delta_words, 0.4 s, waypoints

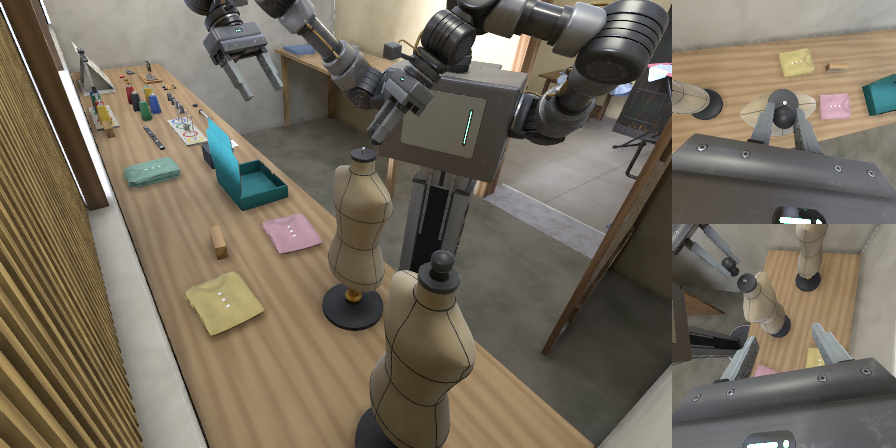R -140 221 762, 51 78 -36, -57 0 -82, 74. L 89 291 728, -56 82 -11, -19 0 98, 27. Camera 1582, 1 58 81, 100 -2 0

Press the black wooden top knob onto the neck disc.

R right 0 L left 12 down 2 near 1 close 25
